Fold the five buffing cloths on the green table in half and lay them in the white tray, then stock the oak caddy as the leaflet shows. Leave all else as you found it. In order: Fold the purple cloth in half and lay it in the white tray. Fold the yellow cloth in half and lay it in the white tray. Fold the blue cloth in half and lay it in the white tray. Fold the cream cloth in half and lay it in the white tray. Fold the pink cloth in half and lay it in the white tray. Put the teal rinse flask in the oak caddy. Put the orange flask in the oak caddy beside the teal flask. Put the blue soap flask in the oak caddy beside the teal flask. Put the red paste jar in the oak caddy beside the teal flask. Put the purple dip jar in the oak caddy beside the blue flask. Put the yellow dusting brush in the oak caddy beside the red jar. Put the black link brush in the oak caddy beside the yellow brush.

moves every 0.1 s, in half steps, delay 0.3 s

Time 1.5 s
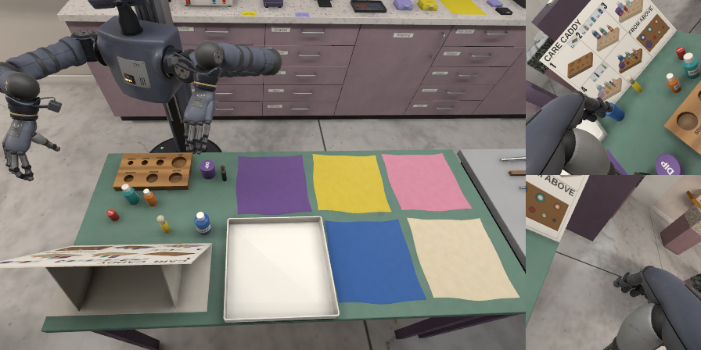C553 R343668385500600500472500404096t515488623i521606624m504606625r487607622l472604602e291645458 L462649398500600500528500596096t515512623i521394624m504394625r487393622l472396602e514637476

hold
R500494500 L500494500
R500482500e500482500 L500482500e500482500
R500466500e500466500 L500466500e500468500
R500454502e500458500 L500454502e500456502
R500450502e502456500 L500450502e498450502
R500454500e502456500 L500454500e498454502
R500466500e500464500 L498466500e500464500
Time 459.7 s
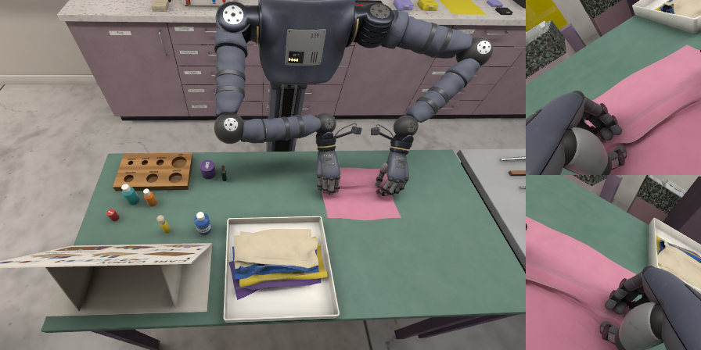C553 R573701390519598491498491400016t515534624i521564625m504567625r487563622l472564609e484650406 L613701389481598492502509600013t515465623i521438625m504436625r487436622l472435609e677616461

Rt500498501i500501500m500500501l500499500 Li500506498l500503500
Rt500507498i500496499m500497500r500497499l500499500 L501506504t501492497i500508498m500502500l500503500
Rt502518493i500490497m500494498r501496499 Lt501489495i500510497m500503500
Rt503525486i499485494m500491496r501495498l500498500 Lt503478488i499516494m500507498r501505499
Rt504525486i499484493m500492496l500497500 Lt503476487i499517493m500507497l500501500
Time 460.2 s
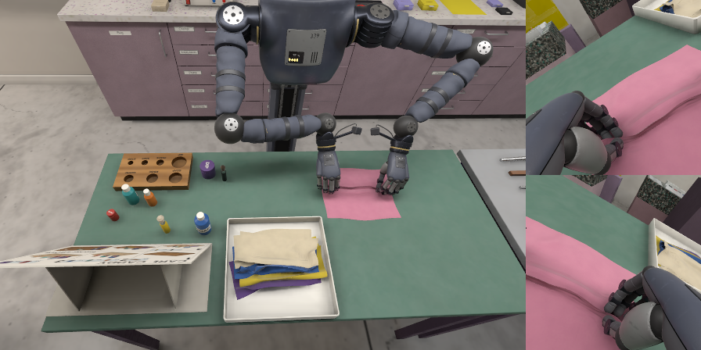C553 R573701390519598490498491400004t516541622i521559624m504562625r487562622l473561609e484650406 L613701389481598491502509600000t516455621i521441624m504441623r487438622l472440609e677616461

Ri499483493m500492497 Lt503475486i499518492m500507497l500502500
Li499519492m501508497r500504499
Ri499482493l500499500 Lt504476486l500502500
Rt504523486m501492497r500499500l500499500 Li498520492r500503499
Ri498482492m501492497 Lm500509497l500501500
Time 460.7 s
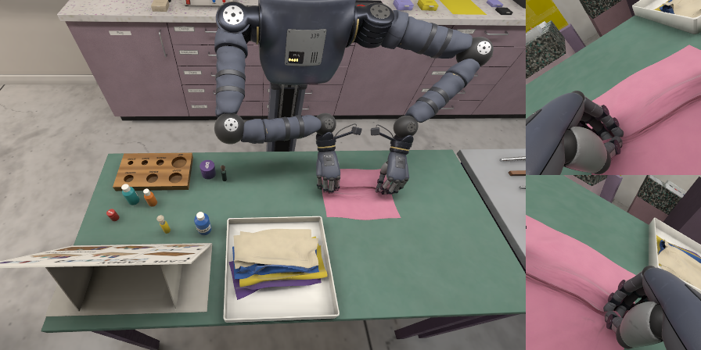C553 R573702390519598491498491400000t516548620i522558624m504559623r488558620l473558609e484650406 L613701389481598491502509600000t516453620i522442625m504443623r488442621l472443609e677616461

Rt504523487m501492497l500499500 Lt504476487l500501500
Rr500499500l500499500 Li493516493m500510496r500501500l500501500
Ll500502500
Rm500491497l500499500 Li493517493m501511496
Rr500499500 Lt506479487i497519491r500501500
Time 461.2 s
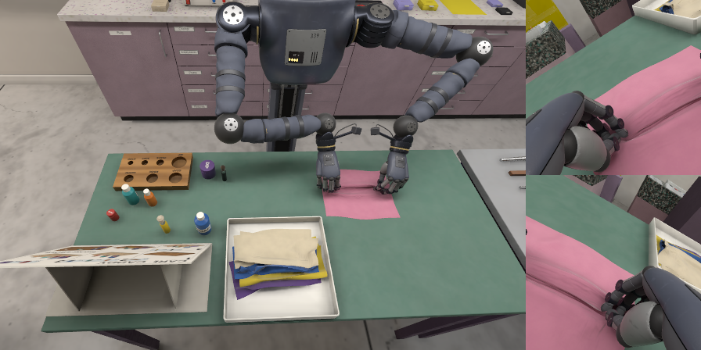C553 R572702390519598491498491400000t516550619i525557624m504558624r488557620l473557609e484650406 L613701389481598491502509600000t516449619i528446624m504442624r488445620l472445609e677616461

Ri494482493 Li499520491m502512495l500501500
R500500498500500500500l500499500 L500500500500500500500t507478487
Ri496481492r500499500 L498500500r500501500l500501500
R500502500t506523486i500480491m501491496 Li492515493m500513495
Rm501491496l500499500
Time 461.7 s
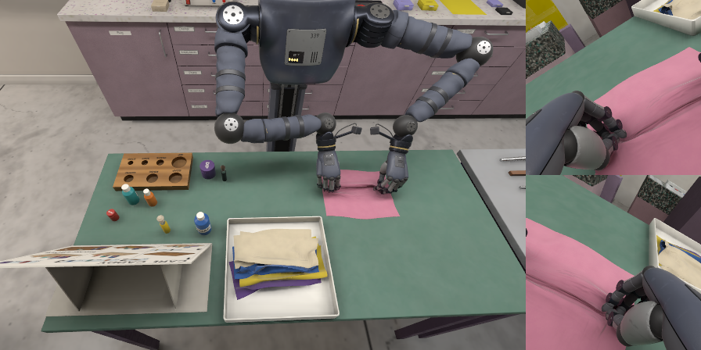C553 R573701390519598491498491400000t515550619i522557625m504558624r488555620l473556609e484650406 L613701389481598491502509600000t515448619i527447624m504442625r488446620l472447609e677616461

Rr500499500 Li495517492r500501500
Li501521490l500501500
Rm502490496
Rr500499500 L504506499m503515493r500501500
Lt508479487
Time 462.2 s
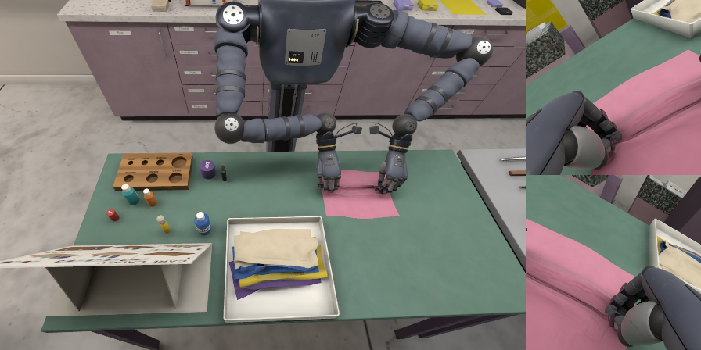C553 R573701390519598491498491400000t512550619i518557625m503558624r488554620l473554609e485650406 L612700389480598491502509600000t510446618i517444626m501441626r488447620l472447609e677616461

hold
Rr500499500 Lr500501500
R497498497 L504502499
R497494497502500500500 L511500498r500501500
R496492499r500499500 L511498496502500498500r500501500
R496490499 L509492498
R494486499 L506486499r500502500
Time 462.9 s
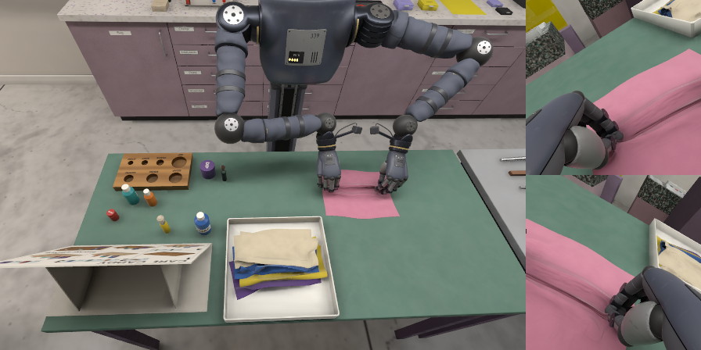C553 R573701390519598491498491400000t512550619i518557625m503558624r488552620l473554609e484650406 L612701389480598491502509600000t511446618i520445626m502440627r488449620l472448609e677616461

R494484499r500499500 L506484499
R494482499 L506480499
R496480499r500499500 L506478499r500502499
R496476499 L506476499
R496476501r500499500 L506476499
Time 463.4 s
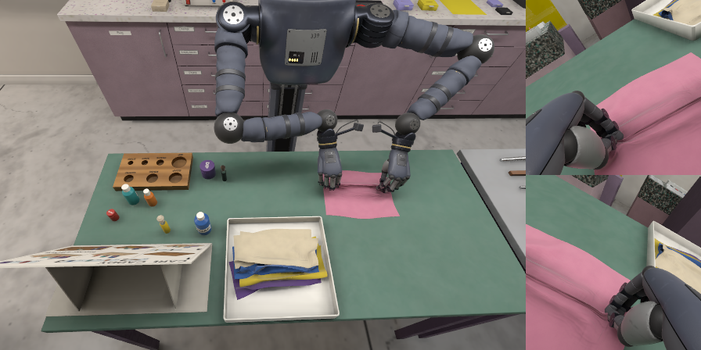C553 R573697390520598491498492400000t512550619i518557625m503558624r488551620l473554609e484649406 L613698389480598493503508600000t511446618i520445626m502440627r488451620l472448609e678615462

R494478499 L506476499
R494478499r500499500e500484492 L506478499
R494482499 L506484499
R496488499t507524486r500499500 L506488499
R496494499 L506492499
